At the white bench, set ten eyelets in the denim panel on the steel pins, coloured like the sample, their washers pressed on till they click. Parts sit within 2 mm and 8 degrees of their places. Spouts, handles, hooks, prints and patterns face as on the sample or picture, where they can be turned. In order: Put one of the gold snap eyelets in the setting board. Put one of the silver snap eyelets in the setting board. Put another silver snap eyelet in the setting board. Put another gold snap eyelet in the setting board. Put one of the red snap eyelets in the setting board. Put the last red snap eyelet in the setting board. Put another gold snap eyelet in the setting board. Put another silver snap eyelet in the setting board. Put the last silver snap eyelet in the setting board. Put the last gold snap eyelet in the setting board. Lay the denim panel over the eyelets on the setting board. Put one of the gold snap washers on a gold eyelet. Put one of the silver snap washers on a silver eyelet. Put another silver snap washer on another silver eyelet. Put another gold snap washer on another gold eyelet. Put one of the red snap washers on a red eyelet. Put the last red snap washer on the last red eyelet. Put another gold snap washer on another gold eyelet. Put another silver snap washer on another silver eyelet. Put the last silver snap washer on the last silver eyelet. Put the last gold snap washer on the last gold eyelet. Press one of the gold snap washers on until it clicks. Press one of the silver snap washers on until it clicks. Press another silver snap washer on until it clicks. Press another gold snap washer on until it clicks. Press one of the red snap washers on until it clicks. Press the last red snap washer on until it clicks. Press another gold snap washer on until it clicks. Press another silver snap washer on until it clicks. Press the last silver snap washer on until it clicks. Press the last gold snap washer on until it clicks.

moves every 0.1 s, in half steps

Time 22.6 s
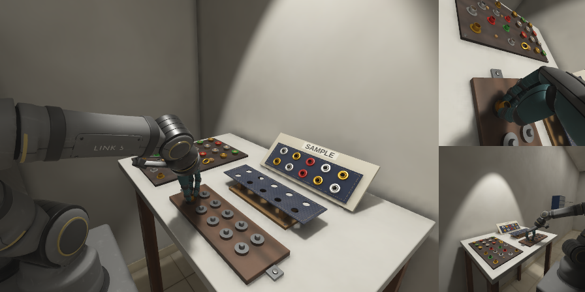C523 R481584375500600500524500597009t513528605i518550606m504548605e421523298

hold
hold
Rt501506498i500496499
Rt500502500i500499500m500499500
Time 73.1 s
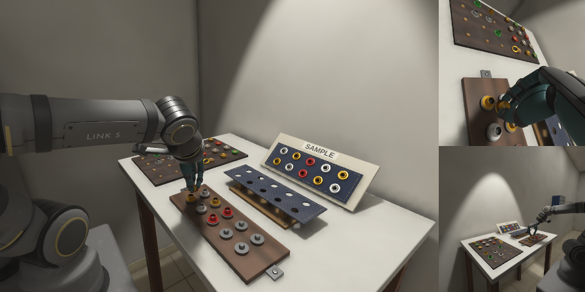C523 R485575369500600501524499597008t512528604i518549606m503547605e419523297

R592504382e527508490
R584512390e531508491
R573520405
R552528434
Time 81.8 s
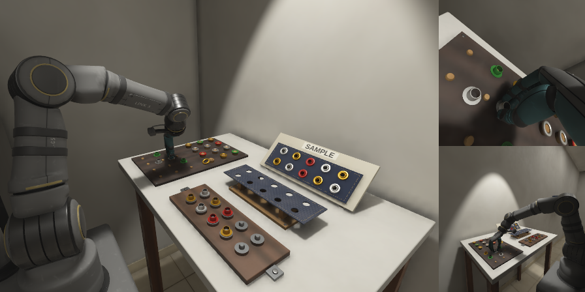C523 R457587440500600500464500593011t513526605i518549605m503550605e419517362

R501492498t501508498m500497499
R501482498i499496499
R505464494
R511448485t500504499i499497499
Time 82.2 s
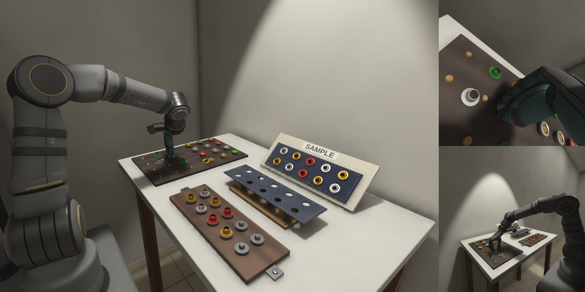C523 R457585440500600500464500593009t513528604i518548605m503549605e419516361

R527440455500506500500e516480447
R545442427500512500500
R561460398499518502500m500499500
R570480385499522502500e604486338
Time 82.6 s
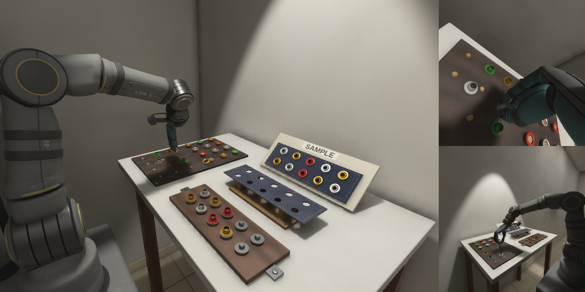C523 R463576431500600500469500595009t513528604i518548605m503549605e424512349

R574496381499524502500t501505499i500496499e601504336
R578498378500526500500t501506498m500498499e569516353
R576496377501526498500
R577496376500526497500
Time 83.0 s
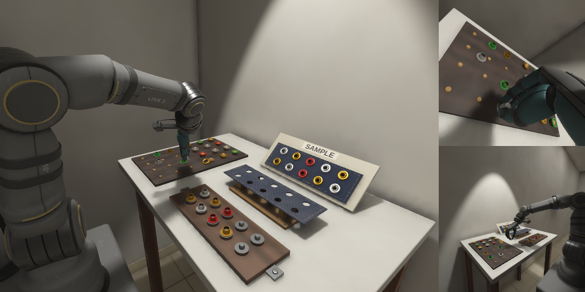C523 R475575411499600501483499598008t513528604i518548605m503549605e437513324

R576498374498526499500
R576500374498526499500
R576500374499526502500
R577500376499526502500
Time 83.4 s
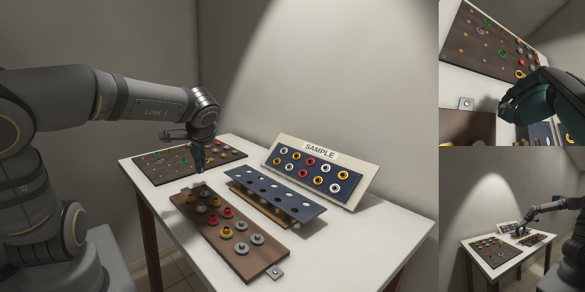C523 R487575391500600501497499600008t513528604i518548606m503549605e435517311

R577500376499526502500
R577500376498526499500
R576502377498526499500
R574504376498526499500e496514475
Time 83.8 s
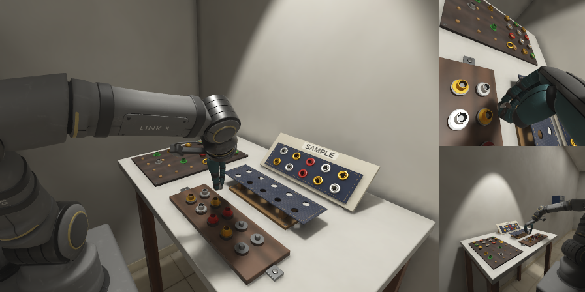C523 R499575371500600501512499599008t513528604i518548606m503549605e432519305

R570510385498524499500e505514476
R561518398499520502500t500503499i500497499
R544528428t500504499
R528532458t500503499
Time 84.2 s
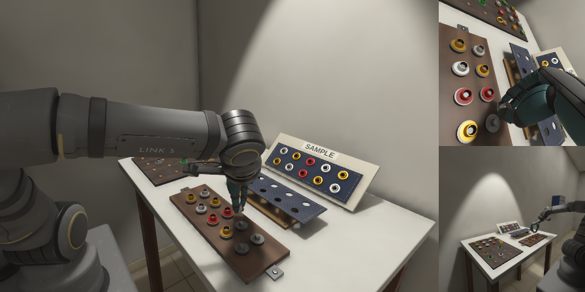C523 R509578354499600501523499597009t513528604i518548605m503549605e433521302

R513526482498502499500
Rt500504499i499497499
hold
hold
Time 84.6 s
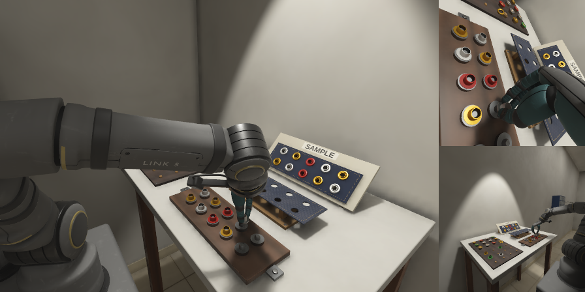C523 R511581352500600500524500597009t512527604i518548605m503549605e434522301

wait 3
R500500503
hold
hold
R498504503
R495506504
R495506504
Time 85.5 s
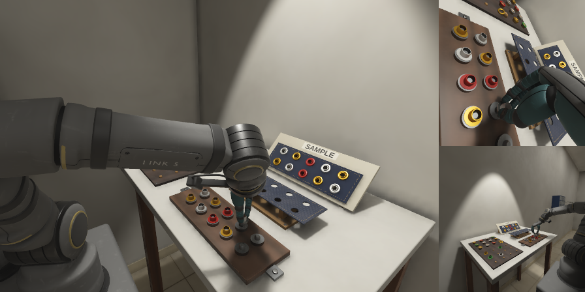C523 R510581352500600500524500597009t512527604i518548605m503549605e434522301

R496506502
R499506502
R502510501
R502514501
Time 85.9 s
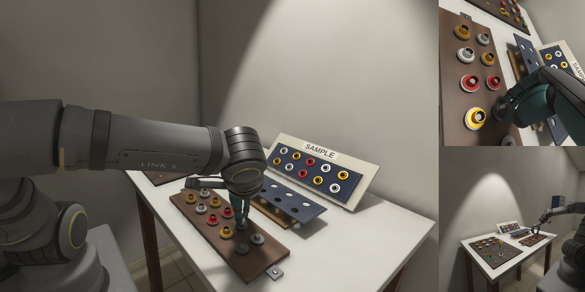C523 R510582352500600500524500597009t512527604i518548605m503549605e434522301

R502516501
R500512500
hold
hold
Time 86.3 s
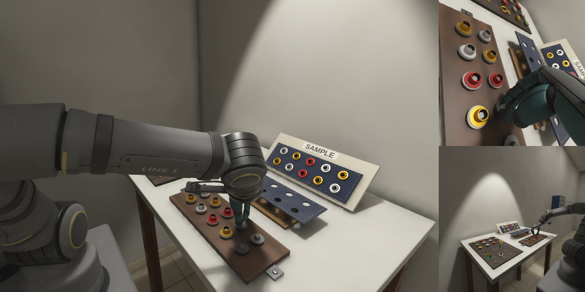C523 R510584352500600500524500597009t512527604i517548605m503549605e434522300

Rt500504499
Rt500501500i500499500m500499500
Rt500499500i500501500m500501500
Rt500499500i500502500m500502500
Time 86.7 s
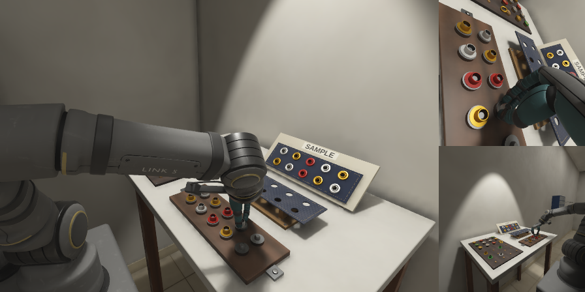C523 R510584352500600500524500597010t512526605i517548605m503549605e434522300

Rt500498500i500503500m500503500
Rt500498500i500503500m500504501
Rt500494500i500508500m500508501
Rt501489500i500515500m500516501
Rt501487500i500516500m500522501
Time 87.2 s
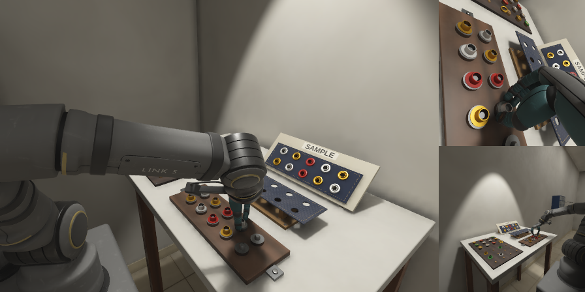C523 R510584352500600500524500597025t512520605i518557605m503556605e434522300

Rt501492500i500511500m500514500
Rt500496500m500504500
Ri500501500m500498500
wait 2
R502498501
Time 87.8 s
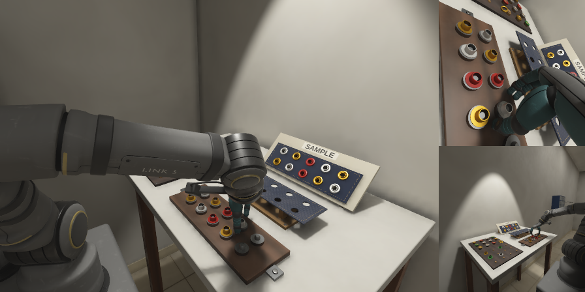C523 R510585352500600500524500597044t513511605i518567605m503568605e434522300

R502486501
R499472504
R484458523500494500500
R466454544500484500500
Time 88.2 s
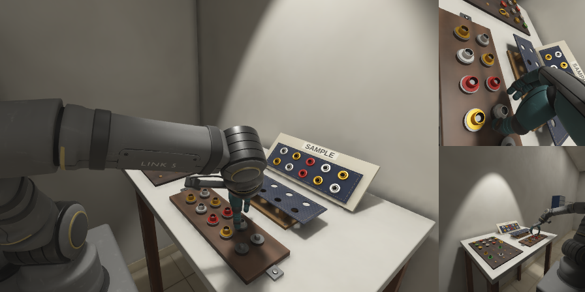C523 R509581353500600500524500597044t513511605i518567605m503568605e433521301

R445460574500472500500
R427472595500462500500
R417484608502456501500
R413494615502454501500
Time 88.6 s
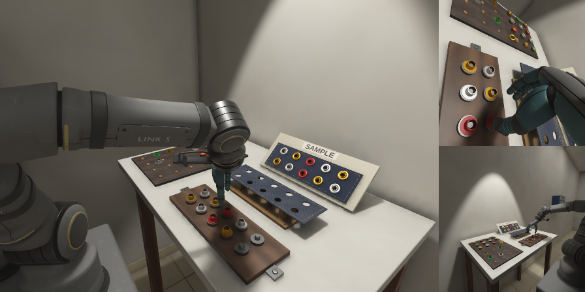C523 R499576366501600500506500600044t513511605i518567605m503568605e432520303

R413498615502452501500
R411500616500452500500
R411500613500452500500
R411500613500454500500
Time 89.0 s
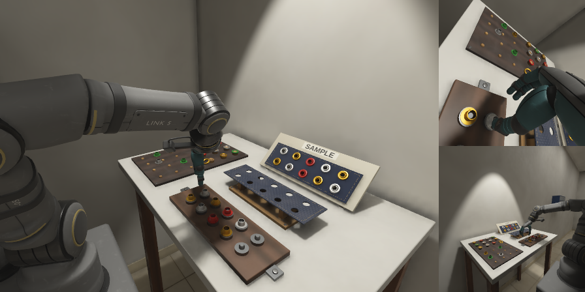C523 R485575385501600500479500598044t513511605i518567605m503568605e437519307

R413500615502454501500
R413500615502452501500
R413498615502452501500
R411498613502452501500e525486592
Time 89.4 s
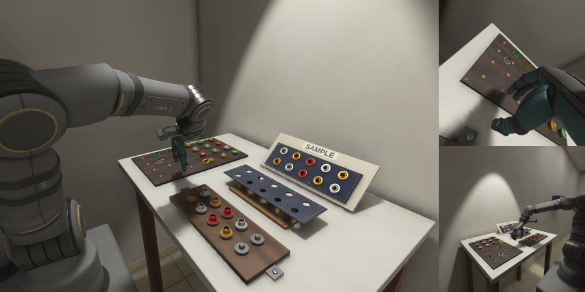C523 R470576404500600500454500589044t513511605i518567605m503568605e442516318

R410500615502454501500e523490598
R413502615502454501500e530498598
R415508611500454500500e545512594
R420516600500458500500e559524586
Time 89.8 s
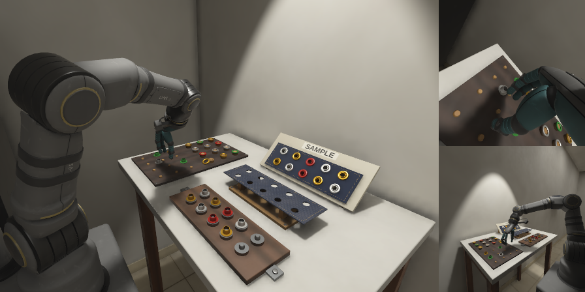C523 R456576422500600500433500574044t513511605i518567605m503568605e447515333

R439532574500468500500e553528567
R461540548500480500500
R481534523
hold
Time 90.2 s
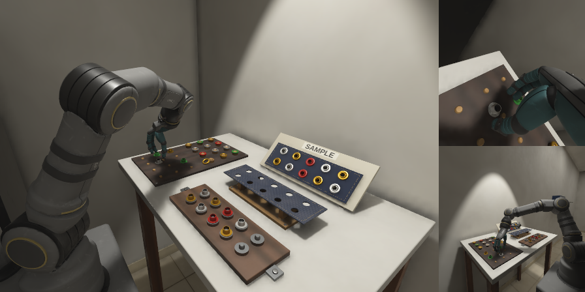C523 R448581432500600499423500564044t513511605i518567605m503568605e454520343

hold
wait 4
R501498498
hold
hold
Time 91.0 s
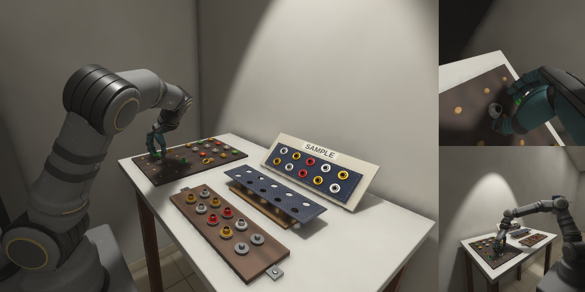C523 R448582432500600500423500564044t513511605i518567605m503568605e455520343

hold
R502512497503498500500t500506500i500494500m500495500
R502524497t500511500i500489500m500489500
R502530497t500512500i500488500m500488500
R503528500t500511500i500488500m500488500
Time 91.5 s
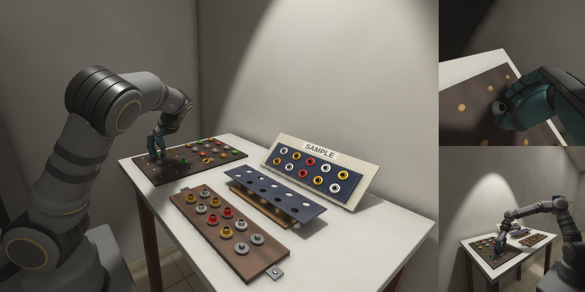C523 R448585432500600501422499563026t513520605i518558605m503558605e456520342

R501518498t500510500i500494500m500490500
Rt500503500i500494500m500495500
Rt500505500i500496500m500496500
Rt500503499i500497499m501499499
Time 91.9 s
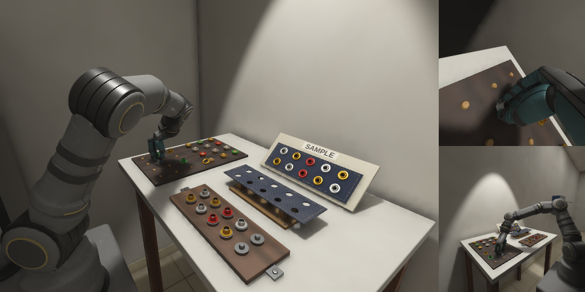C523 R448587432500600501422499563012t513527605i518551606m503550606e456521343

Rt501507497i500496498m501499499
hold
R501492498t500506498i500496499m500496499
R501482498t500505499
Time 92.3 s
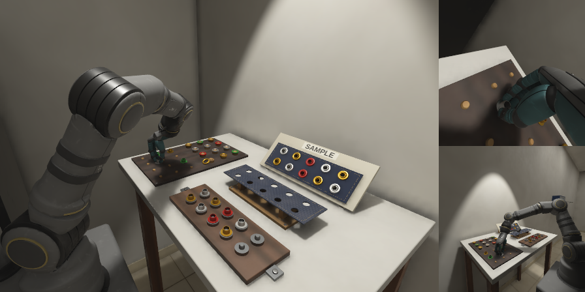C523 R448587432500600501422500563010t513528604i518550605m504551605e456521343

R504464495
R509450487500502500500t501505499m500499500
R529442459500508500500e460476464
R547444428500516500500
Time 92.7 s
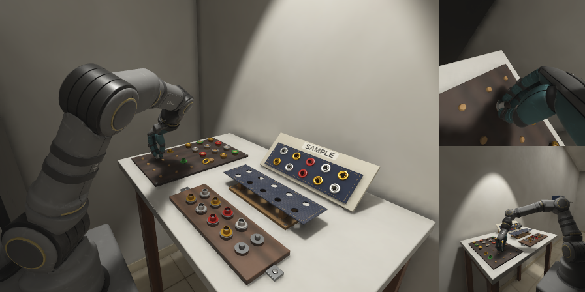C523 R450580430500600501423500564009t512528604i518550605m503549605e454519340

R563460402499526502500e437472423
R569478390499534502500t501507499i499495499e448484411
R573494385499540502500t501507498m500498499e464498400
R576498380499544502500i499494498e471508393
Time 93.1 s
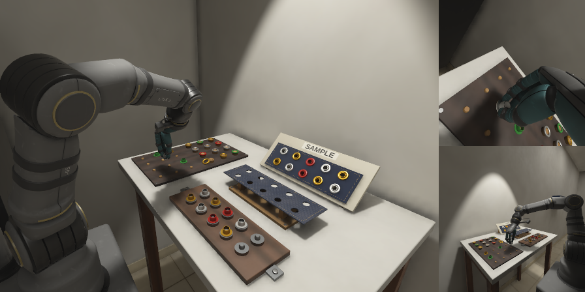C523 R460575414500600501435499576009t512528604i518550606m503549605e445516326

R579500377498544499500e473516394
R580500378498544499500
R580500378498544499500
R580500378499546502500
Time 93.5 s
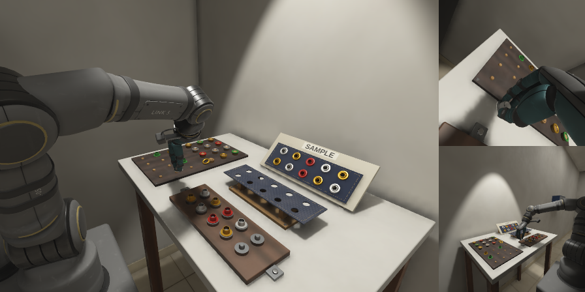C523 R472575394500600501455499589009t512528604i517550605m503548605e440518310

R580500378499546502500
R579500377499546502500
R578500378497544500500
R578500378498544499500
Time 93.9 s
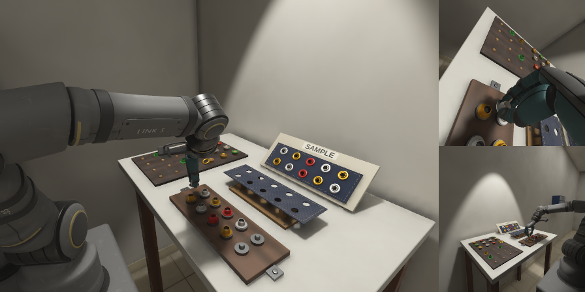C523 R485575374500600501479499598009t512528604i517550605m503548605e433522301

R579500380498544499500
R579500380500544500500
R579502380499544502500
R578506381499544502500
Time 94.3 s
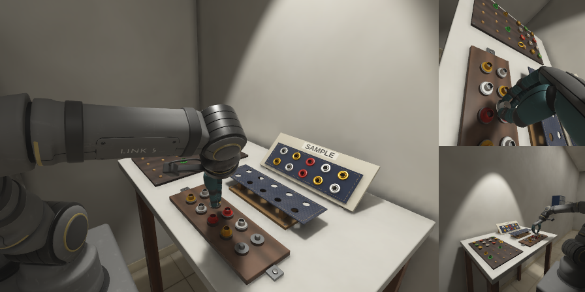C523 R498575355500600501504499600009t512528604i517550605m503548605e428523298

R572512389497538500500
R563520402498532499500
R545528431498520499500
R528532461t501506499m500499500
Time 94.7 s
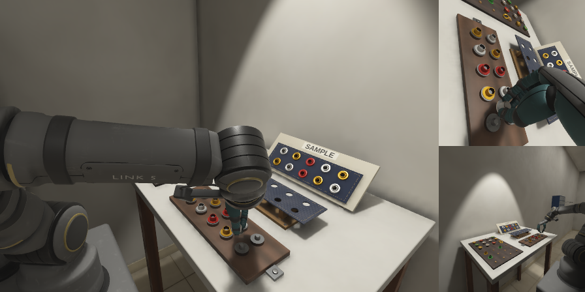C523 R508578338500600501523499597009t512528604i517550605m503548605e429524296

R513526482t501505499i500496499
hold
hold
hold
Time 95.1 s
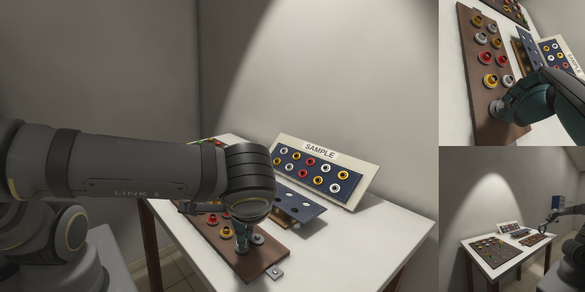C523 R510581336500600501524499597009t512528605i518550606m503548605e430525296

hold
hold
hold
R500500503
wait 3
R502502501
R500504503
R500508503
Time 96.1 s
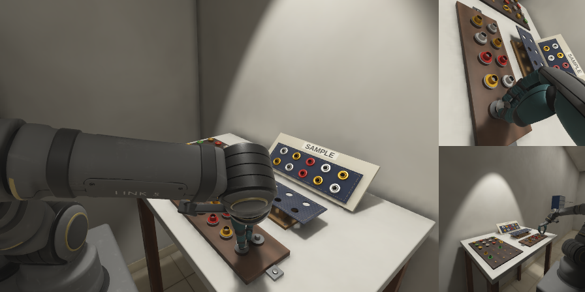C523 R510582336500600501524499597009t512528605i518550606m503548605e430525296

R500510500
R500514500
R500516500
hold
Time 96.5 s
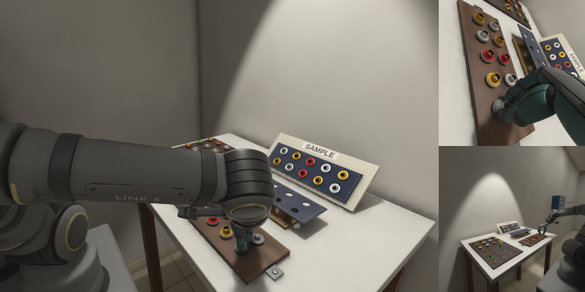C523 R509584336500600501524499597009t513528605i518550606m503548605e431525295

R502506501
hold
Rt501507498i500495498
hold
Ri499495498
Rt501504499i500497499
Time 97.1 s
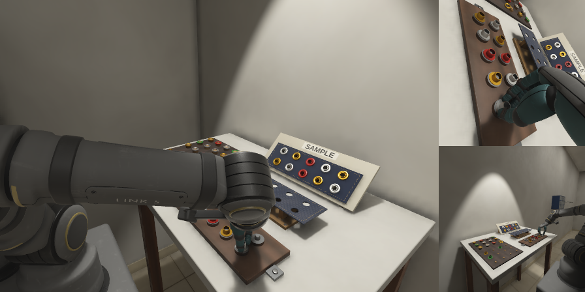C523 R509584336500600501524499597009t513527605i518549605m503548605e431525295

Rt500501500i500500501
Rt500499500i500501500m500501500
Rt500498500i500502500m500502500
Rt500498500i500503500m500503500
Rt500497500i500504500m500504501
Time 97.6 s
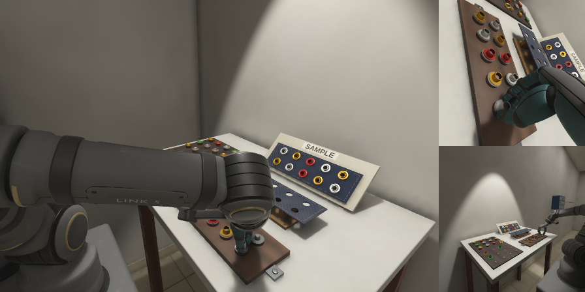C523 R509584336500600501524499597013t513525605i518551606m503549604e431525295

Rt500493500i500510500m500512501
Rt500488499i500515499m500520500
Rt500489500i500513500m500521500
Rm500510500
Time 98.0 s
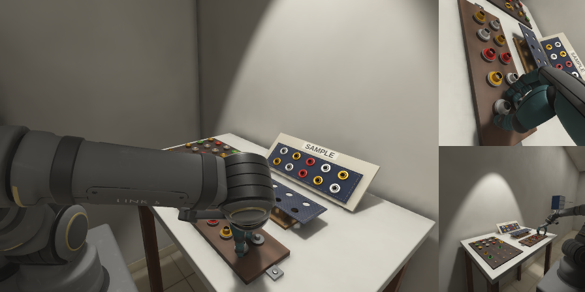C523 R510584336500600501524499597038t512515605i518565605m503566605e431525295

Rm500501500
hold
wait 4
R502492501
R502480501
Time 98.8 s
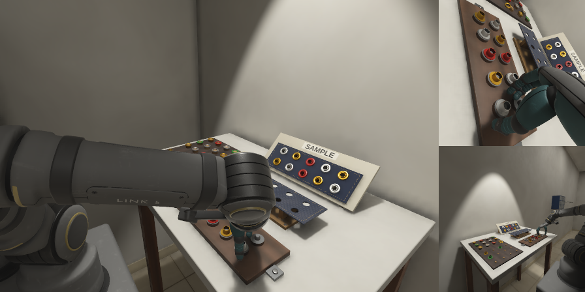C523 R510584336500600501524499597044t512511605i518567606m503568605e431525295

R494464515
R481454543
R465454576
R451466605
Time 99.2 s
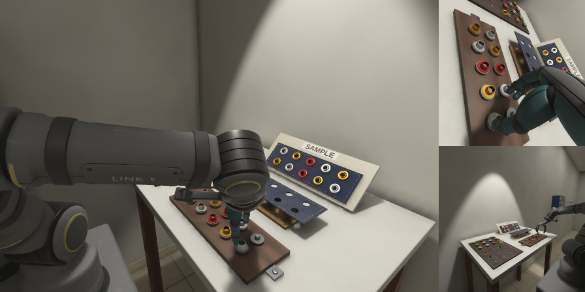C523 R507578341500600500524500597044t512511605i518567606m503568605e428523298

R443480624
R439492633
R436498636
R435500638e492488524
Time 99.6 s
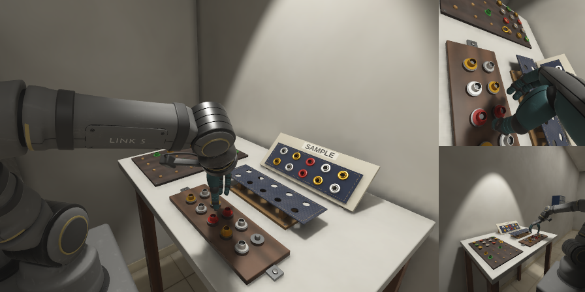C523 R498575362500600500524500597044t512512605i518567606m503568605e424519303

R435500638
R435502635
R436500636
R436500636
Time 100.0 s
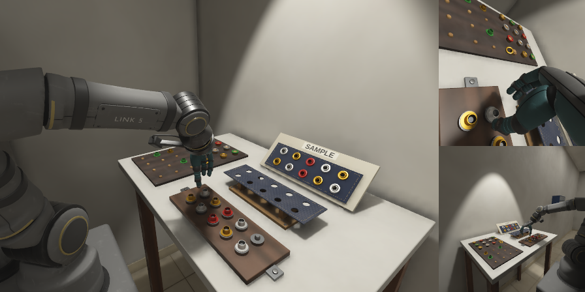C523 R487575384500600500524500597044t512512605i518567606m503568605e424517309

R435500638
R435500638
R435500638
R436500636
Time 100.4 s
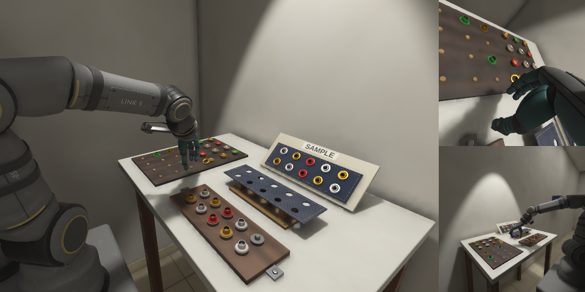C523 R477575406500600500524500597044t512512605i518567606m503568605e426513320

R436500636
R436500636
R436500636500500500500
R436502636
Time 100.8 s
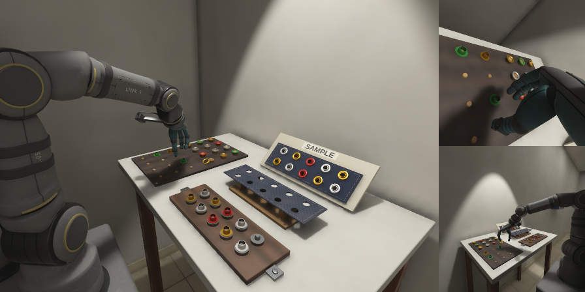C523 R466575428500600500524500597044t512512605i518567606m503568605e427511335

R436506634
R438514628
R448524606
R466536574
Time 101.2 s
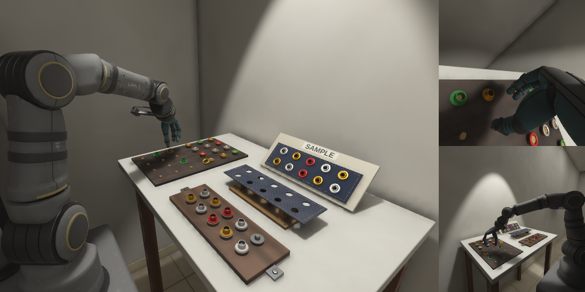C523 R456577449500600499524501597044t512512605i518567606m503568605e426513351

R484536540
R494524518
R499512504
hold
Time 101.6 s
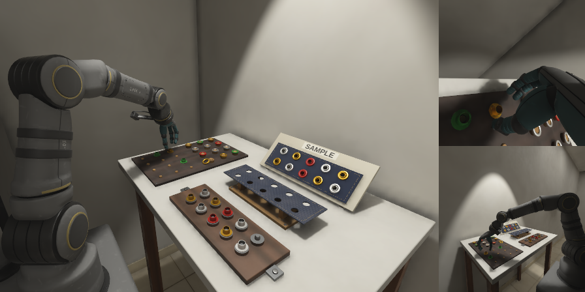C523 R453582454500600499524501597044t512512605i518567606m503568605e426515357

hold
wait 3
R502498497
hold
hold
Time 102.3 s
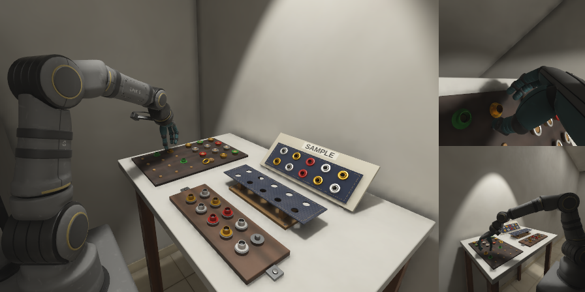C523 R454582454500600500524500597044t512512605i518567606m503568605e426515356

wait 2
R503510500t500507500i500494500m500495501
R504522498t500512500i500489500m500489501
R504528498502502501500t500513500i500488500m500488501
R501526498t500513500i500487500m500487500
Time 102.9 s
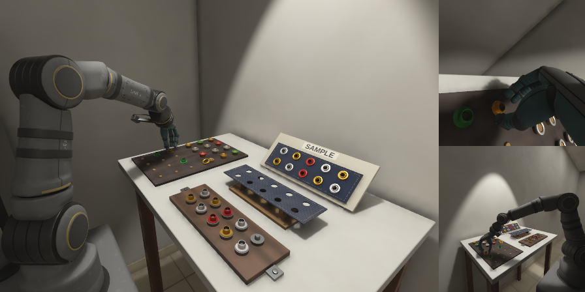C523 R454585454500600500524500597025t512521605i518558606m503559606e426515357

R501516498t500503499i500497499m500498499
Rt501507498i500494499m500496499
Rt500504500i500496500m500495500
Rt500504499i500496499m500497499
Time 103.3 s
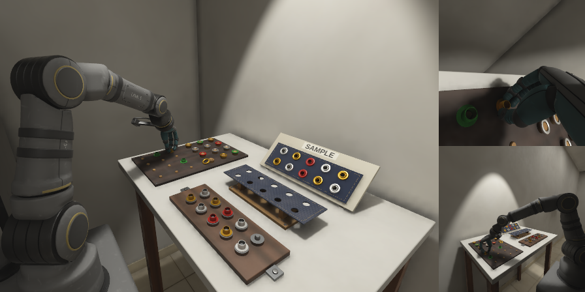C523 R454587454500600500525500597012t513528604i518552606m503552605e426515357

R501500498t501506498i499495498m500498499
hold
R501492498t501508498i499495499m500497499
R501482498
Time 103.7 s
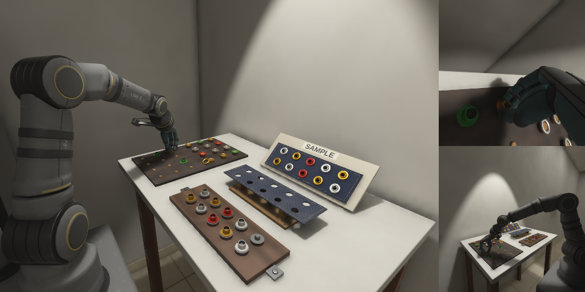C523 R454587454500600500525500597010t513529604i517551605m503551605e426515357

R505462494
R512446484
R528440454
R546446422
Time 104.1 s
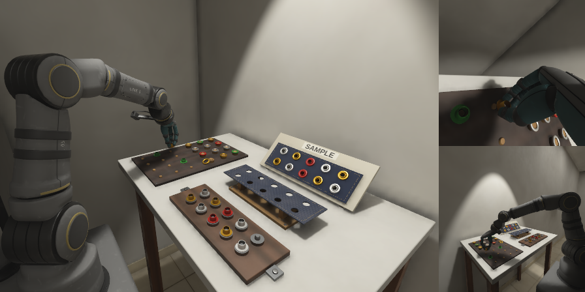C523 R455580452500600501525500597009t513529604i517551606m503550605e426514354

R562462394
R569478380
R571490374
R573496371
